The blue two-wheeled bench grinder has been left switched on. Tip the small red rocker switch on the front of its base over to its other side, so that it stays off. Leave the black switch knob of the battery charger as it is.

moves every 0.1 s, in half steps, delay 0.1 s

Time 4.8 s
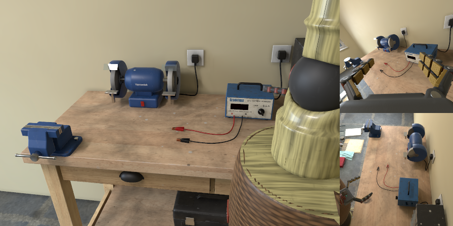C528 R584596471445520581583525550132e620479413

R498498498
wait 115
R483498515494500499460
R466502532484498499460
R447506547476498498460
R433510555470498497500
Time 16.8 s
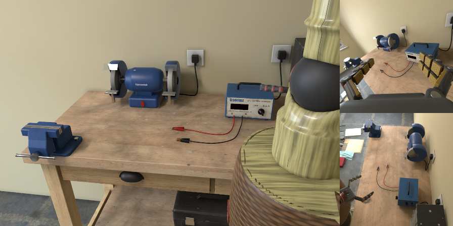C528 R581597474445523580583527549132e615477415

R424512559468500496500
R418512556466500496500
R415514553466500496460
R411514551467502494460
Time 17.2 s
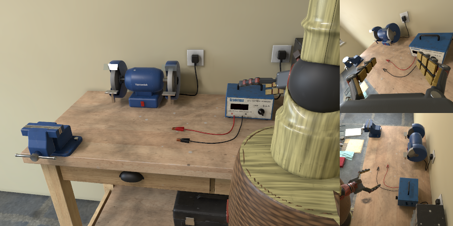C528 R567600486445541573583536542118e597468422

R407516550467502492460
R403516549467504490460
R400518549467506490460
R398520548470506488460
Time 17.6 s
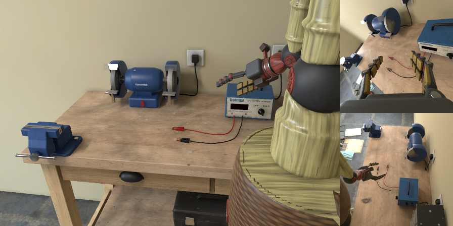C528 R548603497449560561586541532082e579462424

R396522546472508487460
R396522546474508487460
R397522542476510485460
R399524542479512482460
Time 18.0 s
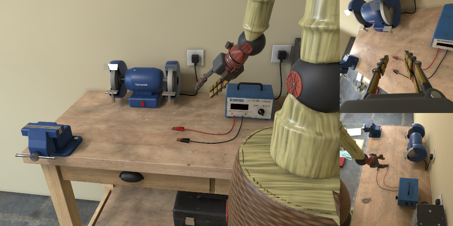C528 R526608507458576550590539518045e564462429

R399524542483512481463
R399524542487512481500
R399526540491512482500
R399528540495514483500
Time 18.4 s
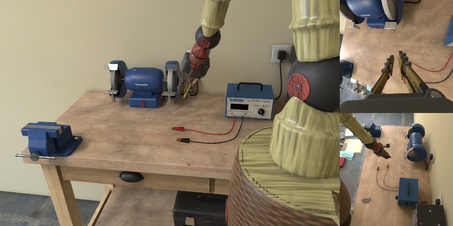C528 R504614516472587542596528506010e547466437

R401528543497514481500
R403530543501514482500
R402534545503512484500
R404538547505512487500
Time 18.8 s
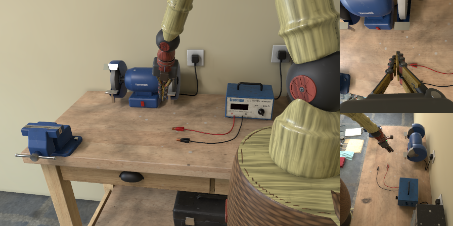C528 R480623526491591541599513494000e525481445

R409540552506512487500
R413544555508510487500
R424548557508508489500
R438550558509506494500
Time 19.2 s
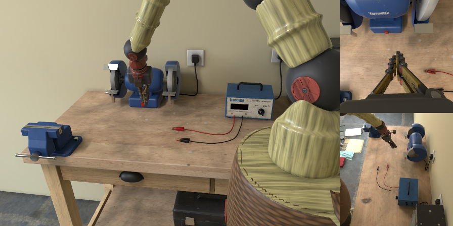C528 R463631535502590543599504487000e513495450

R460548554507506495500
R477540547507504497500
R491530539
R501520529504500501500
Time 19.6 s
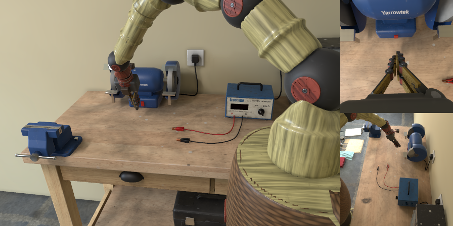C528 R452641546509588546598499482000e503512456

R505512517
hold
hold
hold
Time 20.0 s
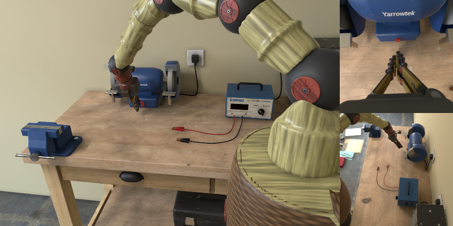C528 R452645550509588547598500482000e503517458

hold
hold
hold
R505492497
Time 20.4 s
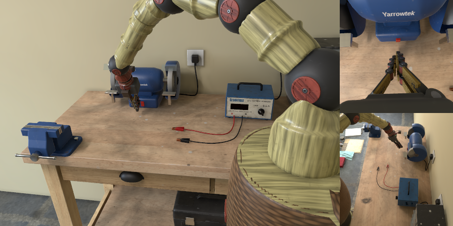C528 R452645550509588547598500482000e503517458

hold
hold
hold
hold
